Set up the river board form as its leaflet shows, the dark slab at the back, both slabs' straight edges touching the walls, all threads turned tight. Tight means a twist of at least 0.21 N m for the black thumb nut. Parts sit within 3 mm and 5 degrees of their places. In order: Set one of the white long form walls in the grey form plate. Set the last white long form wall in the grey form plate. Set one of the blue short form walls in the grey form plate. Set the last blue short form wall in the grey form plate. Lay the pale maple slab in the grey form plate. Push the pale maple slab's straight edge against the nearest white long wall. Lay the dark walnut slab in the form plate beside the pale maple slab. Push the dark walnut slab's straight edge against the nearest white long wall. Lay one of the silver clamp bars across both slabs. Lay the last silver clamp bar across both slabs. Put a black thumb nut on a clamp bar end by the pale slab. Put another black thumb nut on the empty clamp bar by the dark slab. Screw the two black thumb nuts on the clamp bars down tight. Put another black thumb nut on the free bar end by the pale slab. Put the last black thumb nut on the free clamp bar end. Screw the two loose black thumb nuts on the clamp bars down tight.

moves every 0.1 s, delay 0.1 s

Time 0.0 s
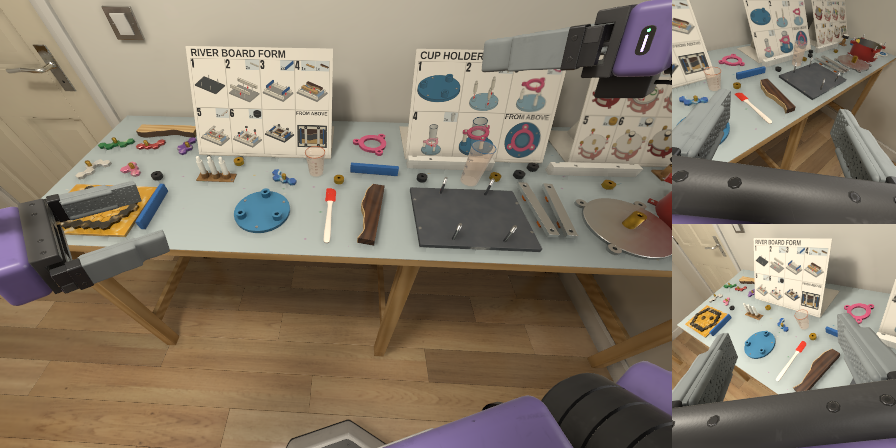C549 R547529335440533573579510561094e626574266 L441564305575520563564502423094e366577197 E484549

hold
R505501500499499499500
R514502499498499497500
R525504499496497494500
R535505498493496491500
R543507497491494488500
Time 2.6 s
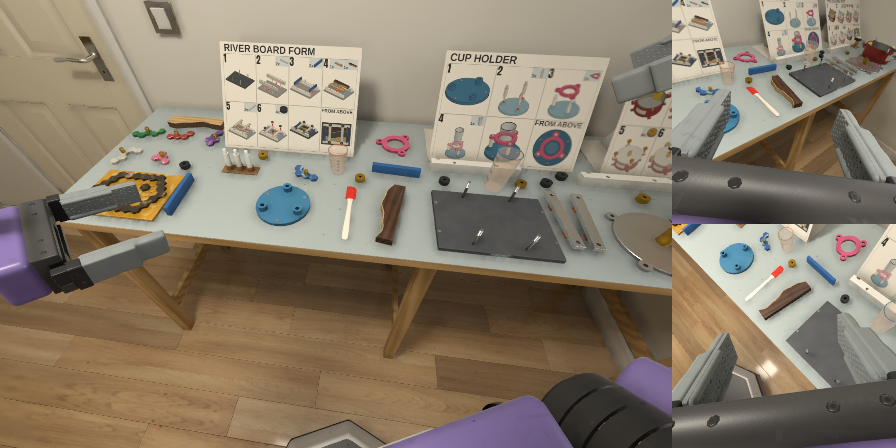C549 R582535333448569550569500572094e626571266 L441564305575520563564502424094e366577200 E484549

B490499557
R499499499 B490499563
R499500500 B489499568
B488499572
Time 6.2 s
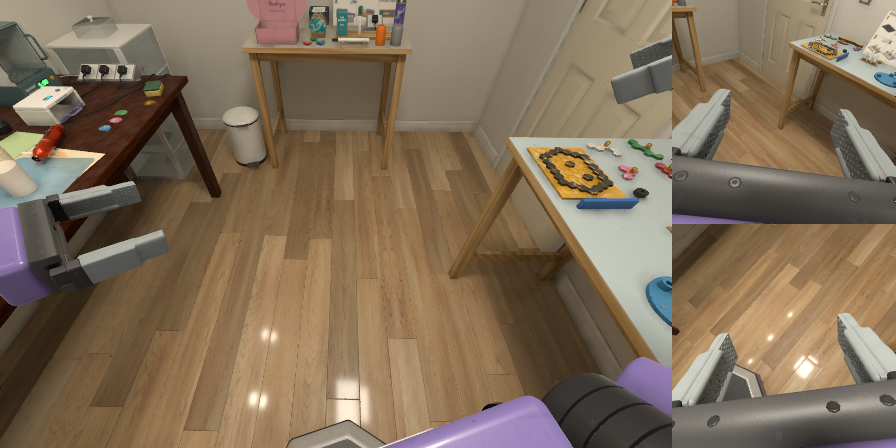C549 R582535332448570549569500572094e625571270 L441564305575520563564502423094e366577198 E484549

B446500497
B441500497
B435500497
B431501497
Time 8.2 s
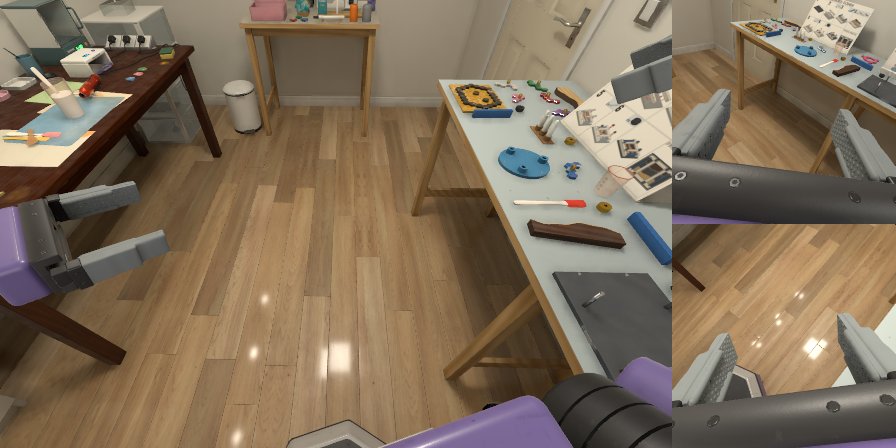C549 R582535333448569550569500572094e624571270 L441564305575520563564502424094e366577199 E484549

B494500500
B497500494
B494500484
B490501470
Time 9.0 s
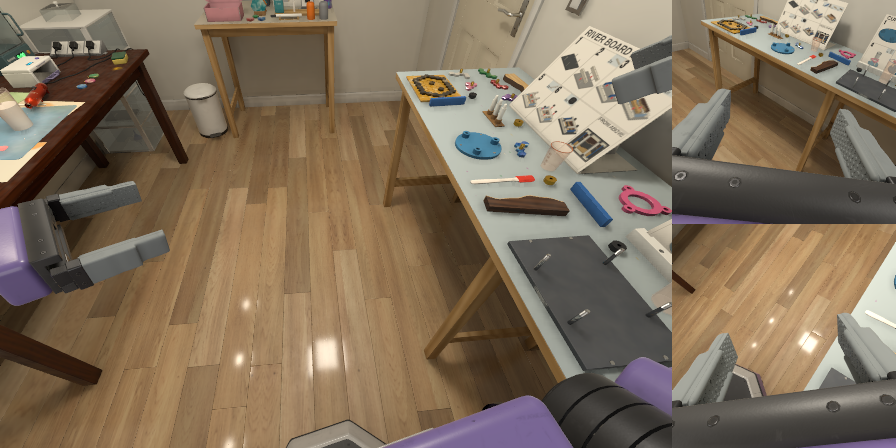C549 R582535332448569550569500572094e623571272 L441564305575520563564502423094e366576195 E484549

B473502423
B471502420
R501499498 B470503416
B471503415
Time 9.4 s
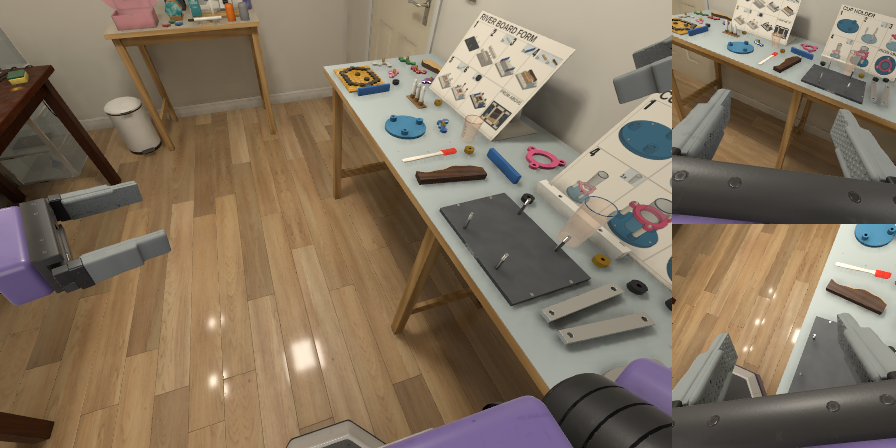C549 R582535332448570550569500572094e625571268 L442564305575520563564502423094e366576197 E484549

L500500500 B471503418
B473502423
B474502427
B477502434
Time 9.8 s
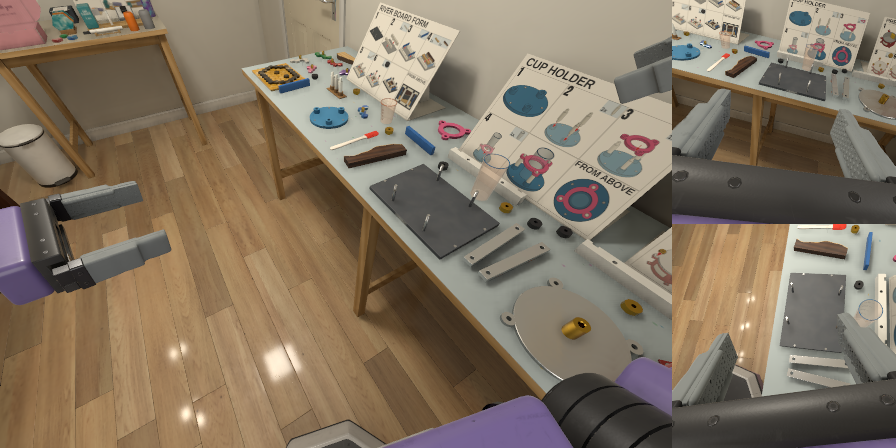C549 R582535332448569550570500572094e623571272 L442564305575520563564502423094e366576195 E484549

L499500500 B479502441
B483501453
R498501501 B487501464
B492501476
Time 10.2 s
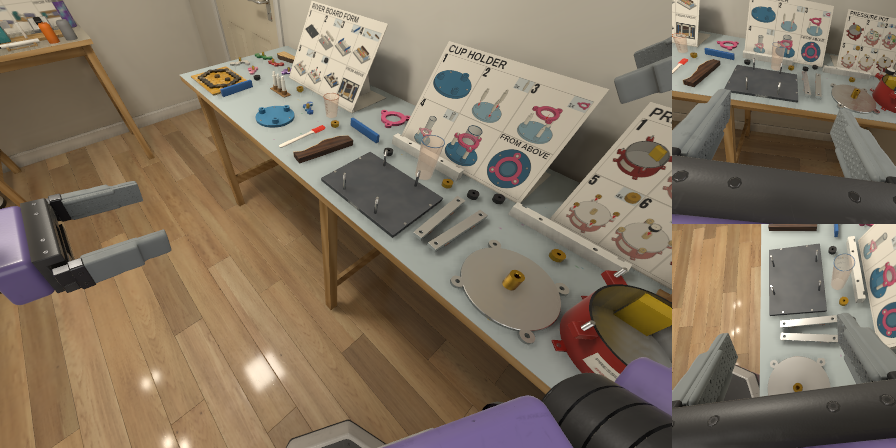C549 R582535332448569550570500572094e624571270 L442564305575520563564502424094e365576197 E484549

R497501502 L497501501 B496501487
R497500503
R498500502500499500500 L498500500
L499500500
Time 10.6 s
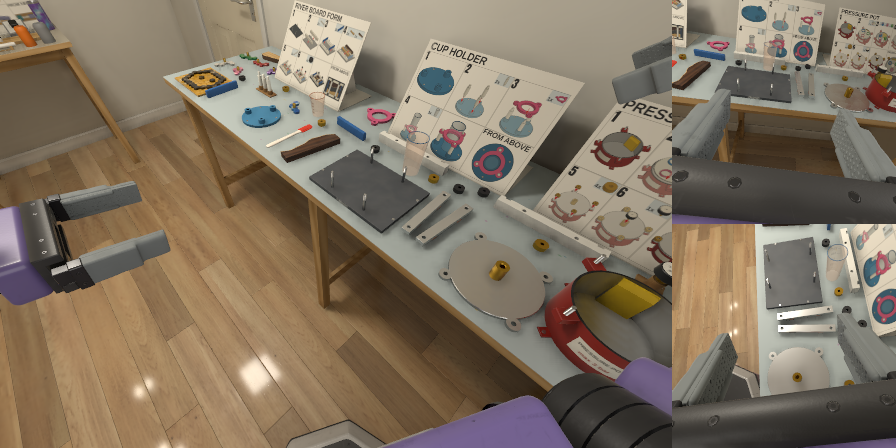C549 R582535332448569550570500572094e625571268 L441564305575520563564502424094e366576197 E484549

hold
R501500499500500500500
R500500500
hold
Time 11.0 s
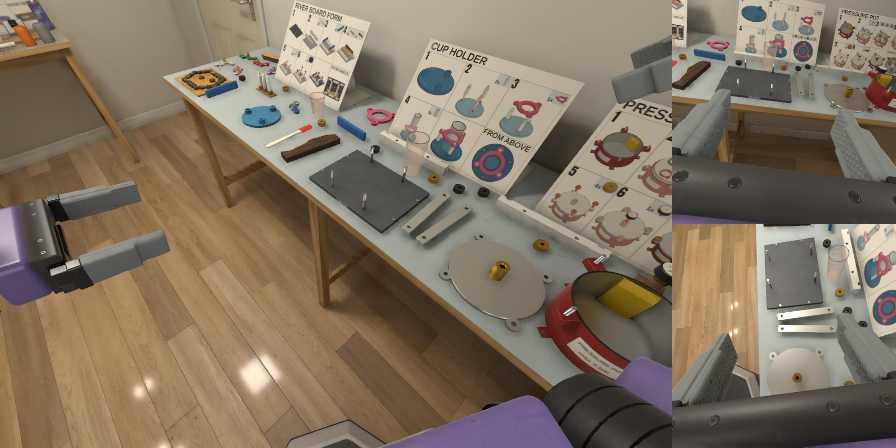C549 R582535333448569550569500572094e625571268 L441564305575520563564502424094e366577197 E484549

hold
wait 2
B500500500
R497500499499500502500
R492500498496499506500
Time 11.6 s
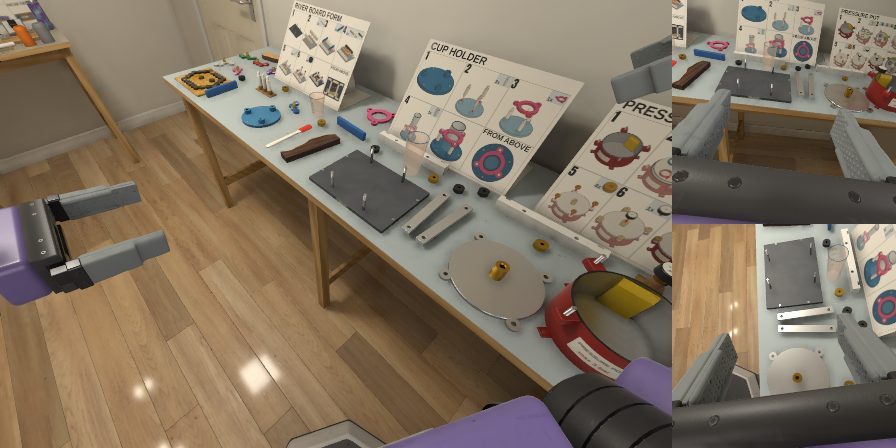C549 R582535333448569550569500572094e625571268 L441564305575520563564502424094e366576197 E484549

R484500495492498512500
R475499492488497519500
R468496489483496527500
R462491485477495534500
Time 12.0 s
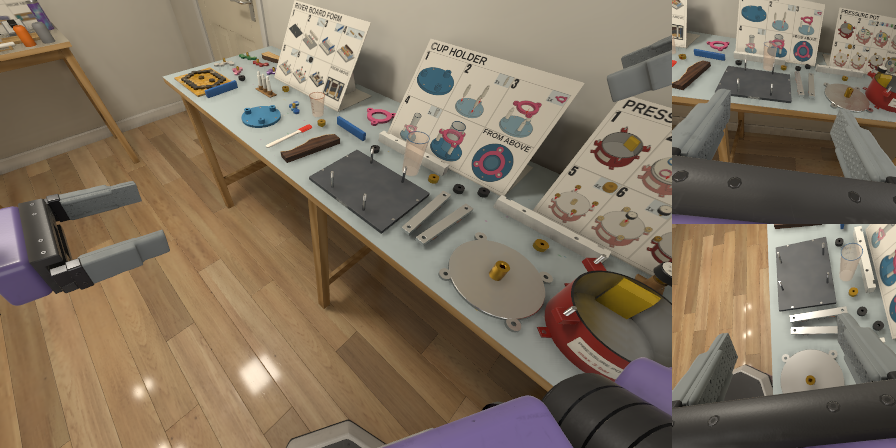C549 R578535332441567545568511573094e625571268 L441564305575520563564502424094e366576197 E484549

R459484483470494540500
R460475482464494546500
R465464483456494552500
R474453488449494556500
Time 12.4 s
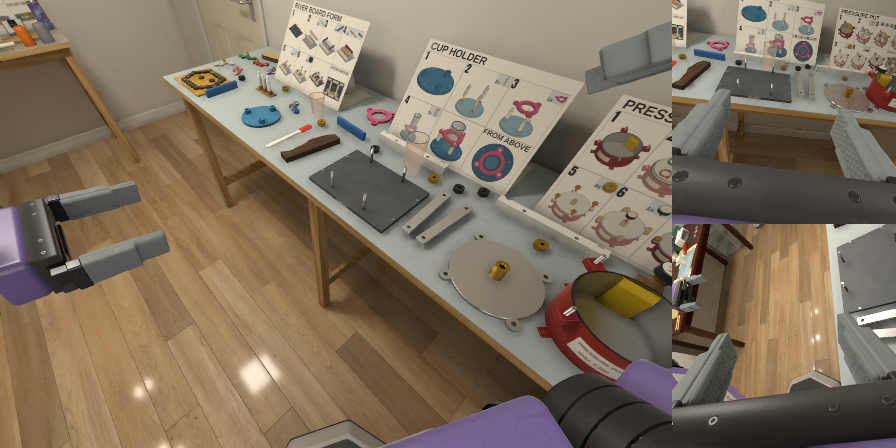C549 R566532327417550526552552568094e625573267 L441564305575520563564502424094e366576197 E484549

R487442496442493560500
R504436510436492563500
R524435527430491566500
R545441546424490568500
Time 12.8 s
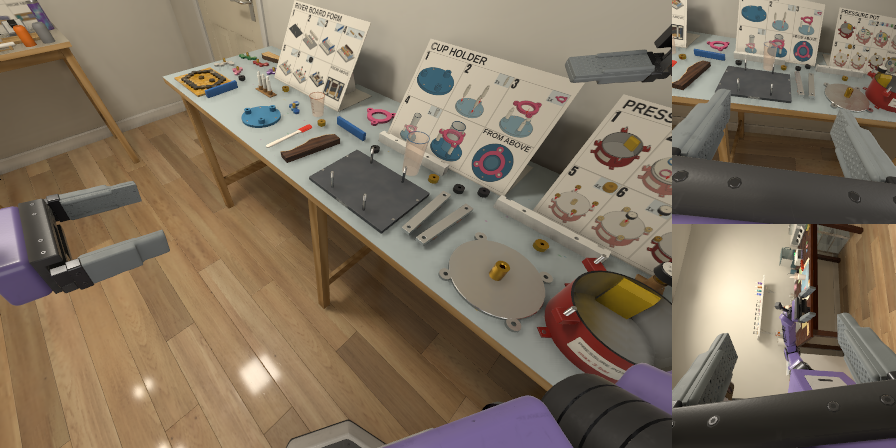C549 R560517324400503504504596527094e626576265 L441564305575520563564502424094e366576197 E484549

R565454566420488570500
R581475584418486572500
R593503598417485573500
R599536607417484575500
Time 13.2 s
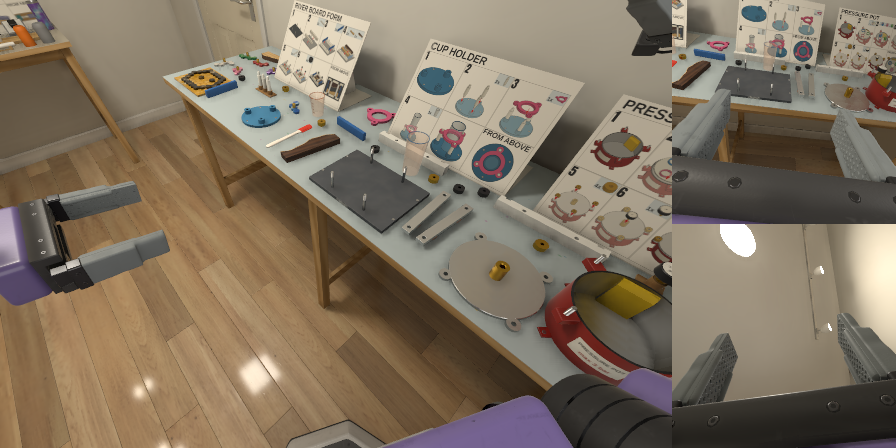C549 R575501339419443517443567453094e626580262 L441564305575520563564502424094e366576197 E484549

R599570607418483576500e501513485
R593601601421484576500e501512483
R581627587424485575500e501510483
R566645570428487574500e501509483
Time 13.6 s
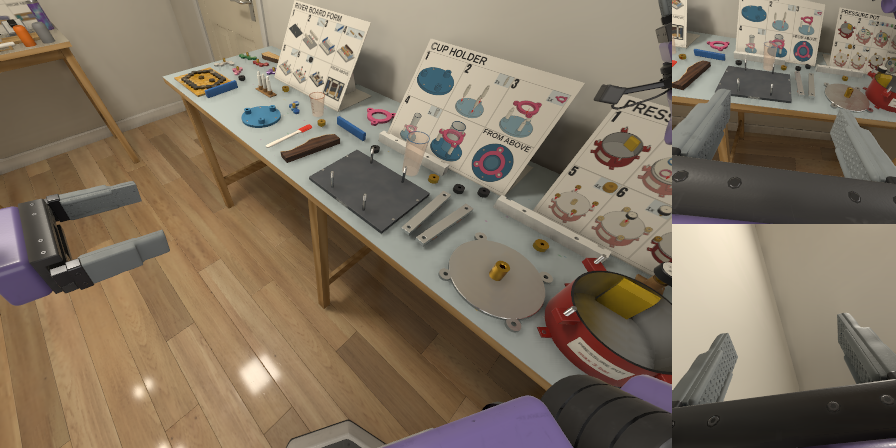C549 R603514370464432563442463427094e627584258 L441564305575520563564502424094e366577197 E484549

R549654550432489572500
R532655530436491568500
R516648511441493564500
R504636496447495558500
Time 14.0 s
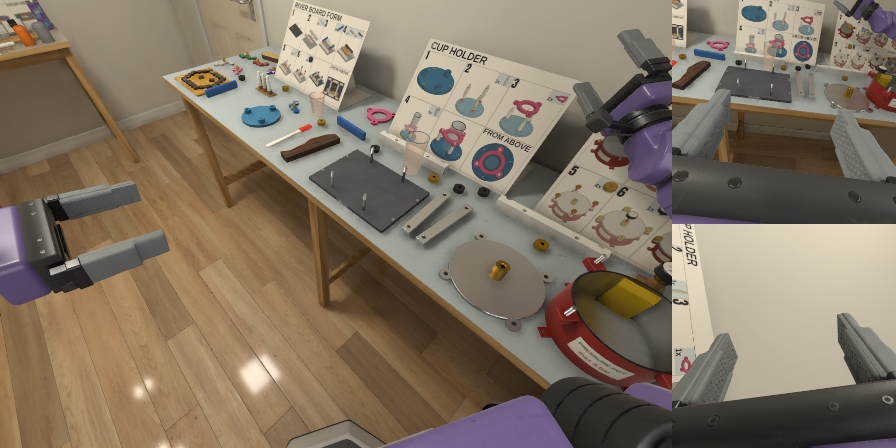C549 R620556389490475596504403475094e627586254 L441564305575520563564502424094e366576197 E484549

R494619486453496552500
R488600480459498545500
R485581478466498537500
R485563479472499530500
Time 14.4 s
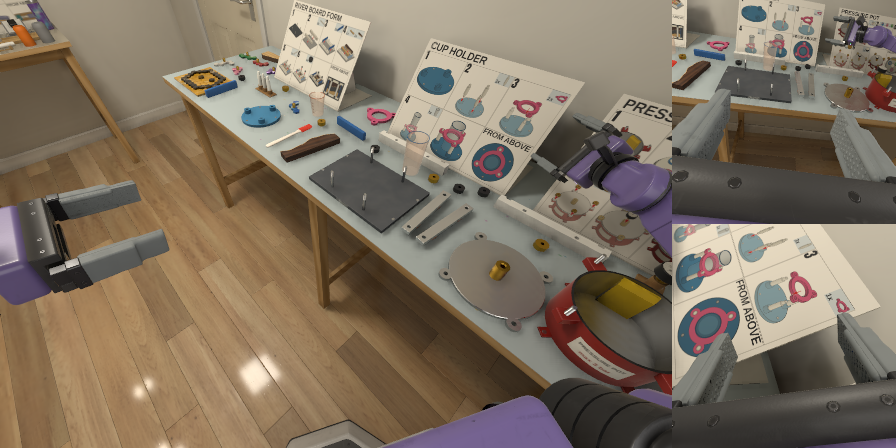C549 R621590388487515598553417520094e627588250 L441564305575520563564502424094e366576197 E484549

R487545482480499522500
R491528488486499514500
R495515493
hold
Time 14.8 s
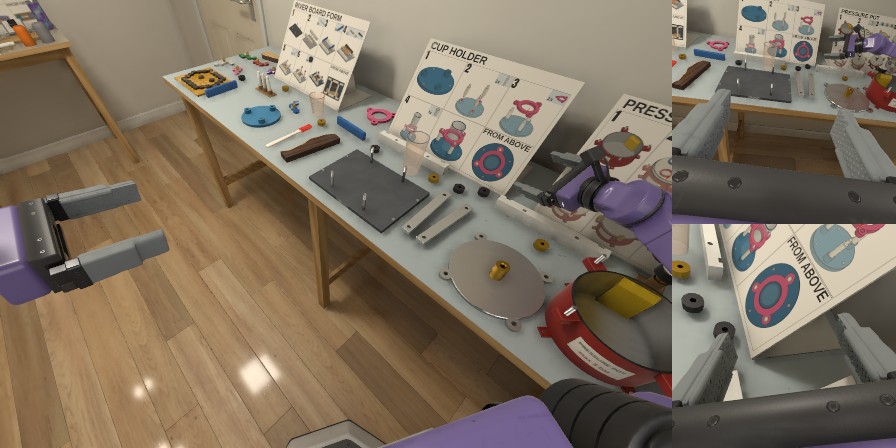C549 R617610382477538590575448541094e627589248 L441564305575520563564502424094e366576197 E484549

R499502499499500501500
hold
hold
R500500500
R501501498499499501460
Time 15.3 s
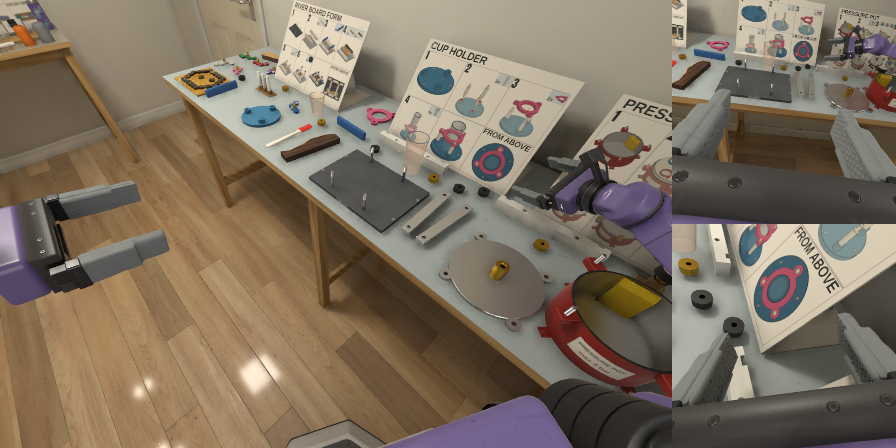C549 R616612381476540588576451543094e627589248 L441564305575520563564502424094e366576197 E484549

R505502489495497505460
R509504479491495509466
R511504472487493513500
R511504470485492514500
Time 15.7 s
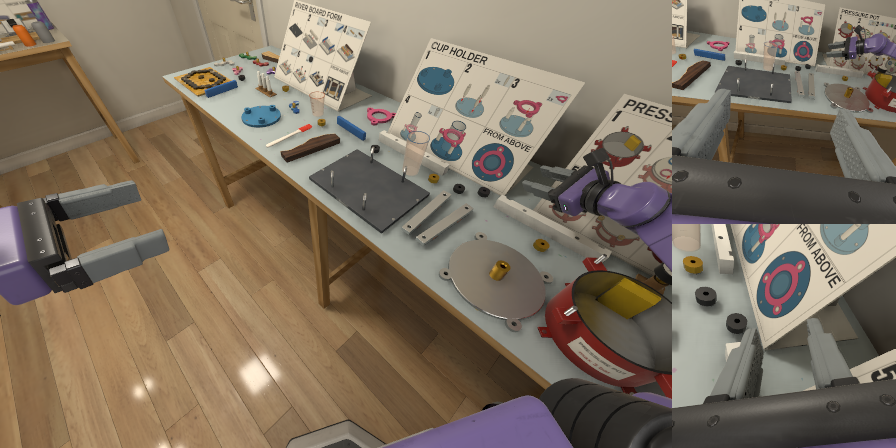C549 R617613379473542587577456546042e627590247 L441564305575520563564502424094e366576197 E484549

R510505471483491515500
R509505472483490515500
R509507472482490514500
R509509472482490514500
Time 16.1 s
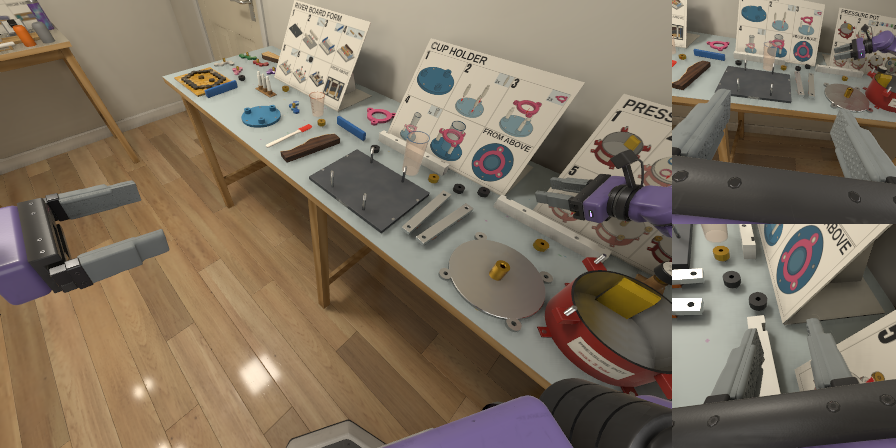C549 R620614370459550576578475558042e626590246 L441564305575520563564502424094e366576197 E484549

R509513475484492512500
R508517479487493509500
R505520486491496506500
R503519492
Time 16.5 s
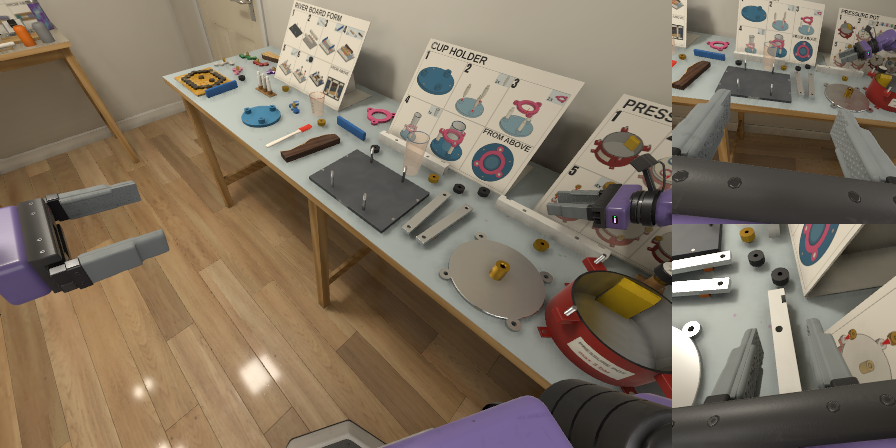C549 R623618362446556563574495567042e627588248 L441564305575520563564502424094e366576197 E484549

R501514497
R500508499
hold
hold
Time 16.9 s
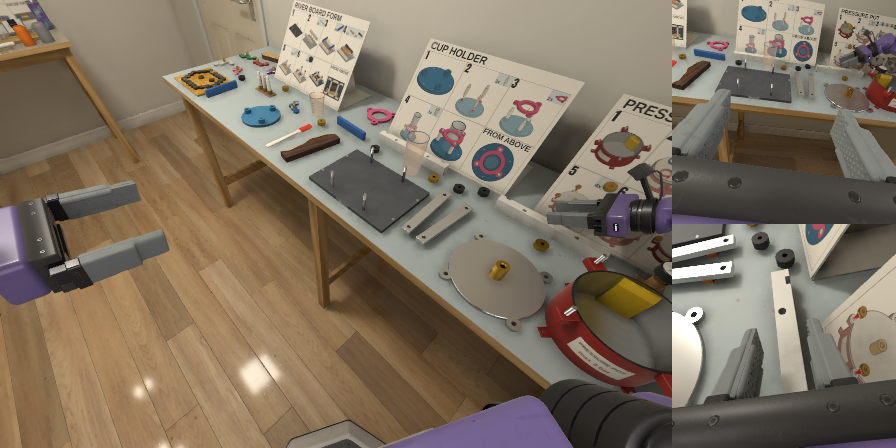C549 R624622360443557560573500568042e627588248 L441564305575520563564502424094e366576197 E484549

hold
R500501500
R501505500
R501510500
R502514501501499500500
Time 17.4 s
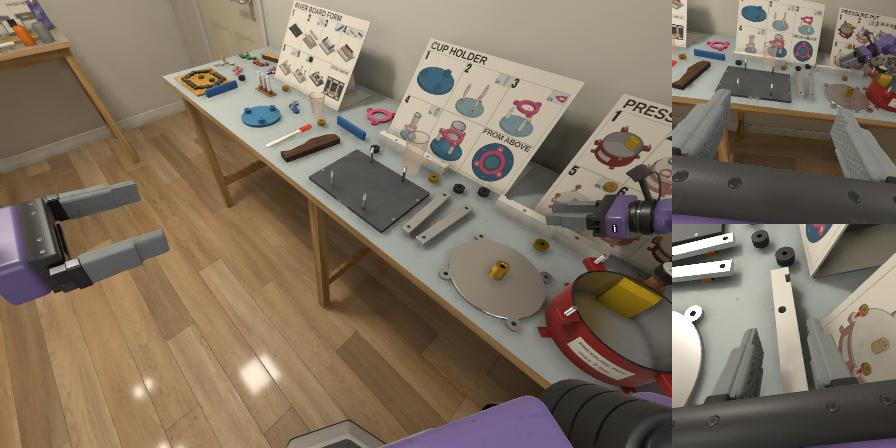C549 R624623360443557560573501568042e627588248 L441564305575520563564502424094e366576197 E484549

R501516501
R501516500
R500514500500500500500
R500510500
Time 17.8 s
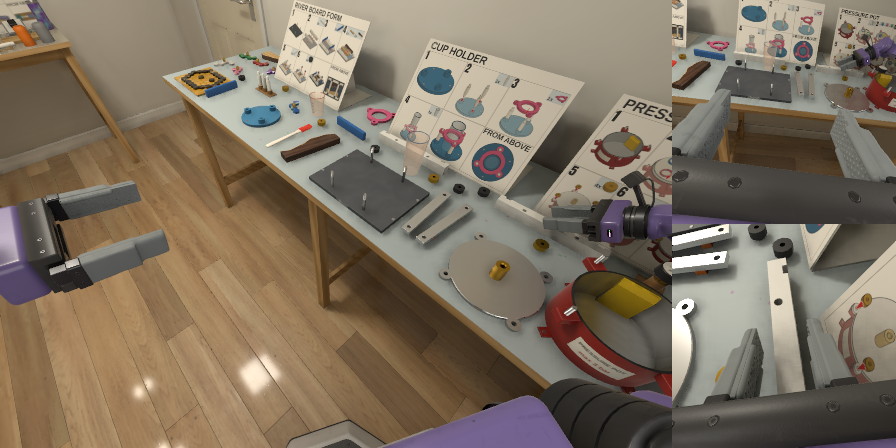C549 R624627361443556560572500569042e627589249 L441564305575520563564502424094e366576197 E484549

hold
hold
R500501500500500500460
R500500500500500500460
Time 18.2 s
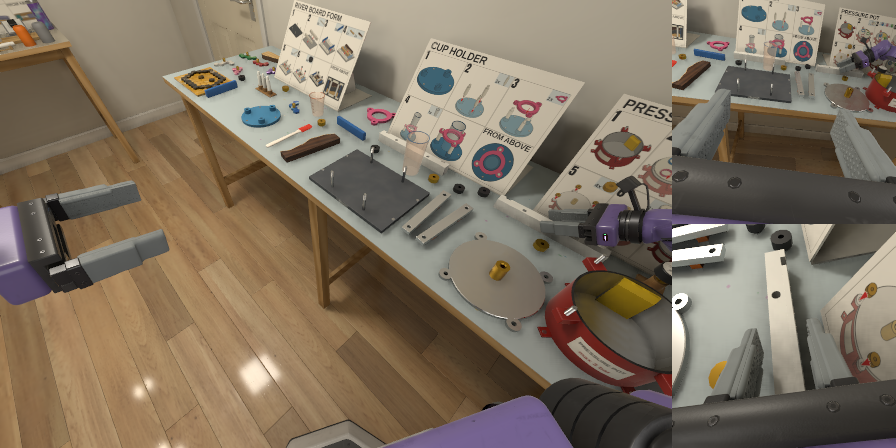C549 R624630361443556560572500569042e627589250 L441564305575520563564502424094e366576197 E484549

R500500500500500500477
hold
R500499500
R500494500
R500487500
R500479500
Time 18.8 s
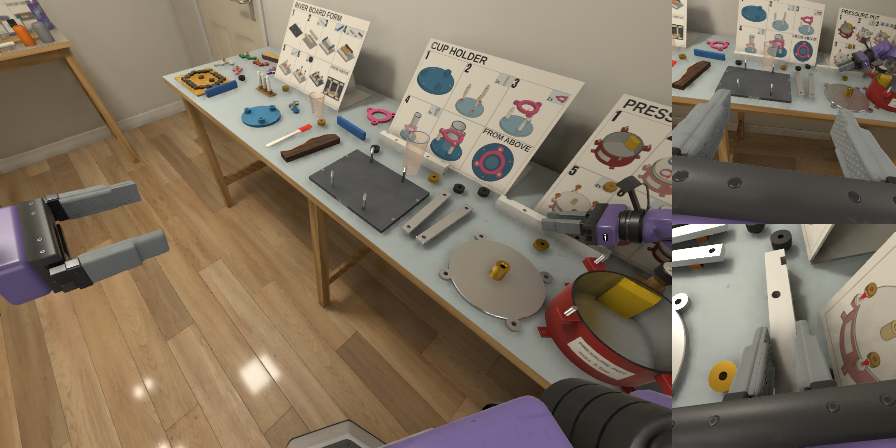C549 R624630361443556560572500569023e627589250 L441564305575520563564502424094e366576197 E484549

R500473499
R500469499
R500469499
R499477500
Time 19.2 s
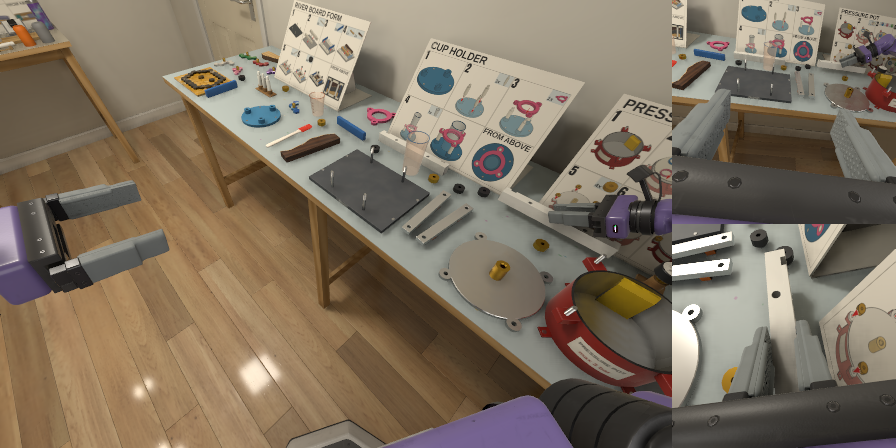C549 R624622361443557560573500569023e627588249 L441564305575520563564502424094e366576197 E484549

R499486500
hold
hold
hold
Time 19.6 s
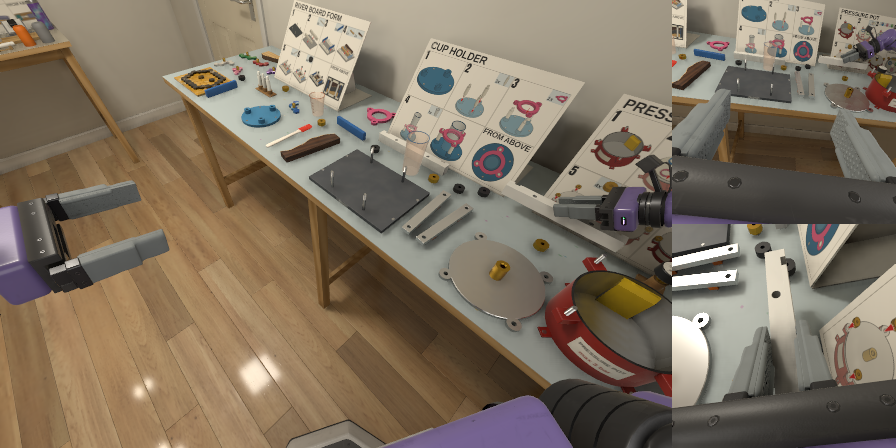C549 R624618361443556560572500569023e627588249 L441564305575520563564502424094e366576197 E484549

hold
R500492505
R500484510
R500473517
R500465523500499500500
R499455528
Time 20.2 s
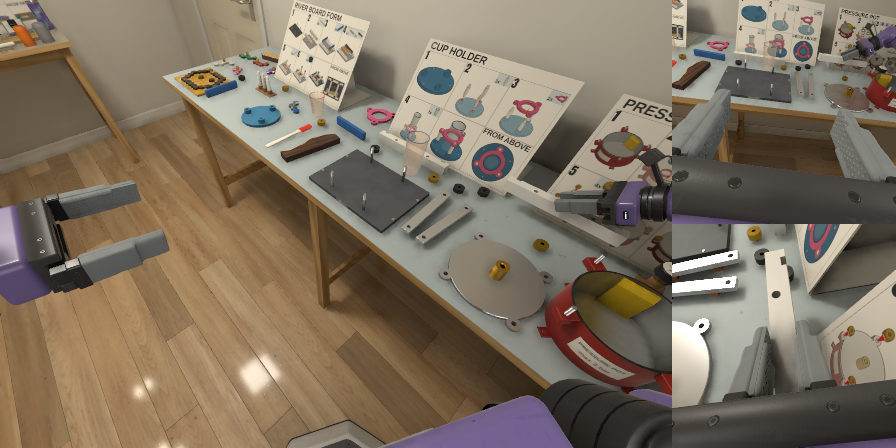C549 R624614363443556560572500569023e627587251 L441564305575520563564502424094e366576197 E484549

R498446531
R495439531
R492434527500502499500
R488431519500503500500
